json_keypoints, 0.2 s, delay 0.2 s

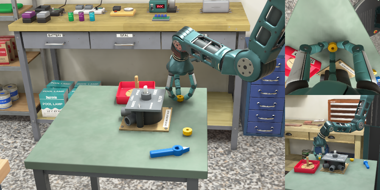R 486 -178 885, 0 0 -100, -61 79 0, 29, tips 0 -23 152, 20 11 153, -20 11 153. Base. Camera -54 965 1485, 47 -77 -43, -86 -50 -4
{"arm": {"points": [486.5, -178.6, 1004.8, 501.6, -197.8, 884.7, 471.3, -158.8, 884.9], "thumb": [0.0, -23.4, 152.4], "index": [19.9, 11.5, 152.7], "middle": [-19.6, 11.3, 152.7]}, "base": [0.0, 0.0, 0.000]}

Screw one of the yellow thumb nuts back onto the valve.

{"arm": {"points": [485.6, -179.2, 998.7, 494.7, -190.5, 878.7, 476.7, -167.4, 878.7], "thumb": [0.0, -19.4, 151.5], "index": [14.0, 8.4, 150.9], "middle": [-13.8, 8.3, 150.9]}}
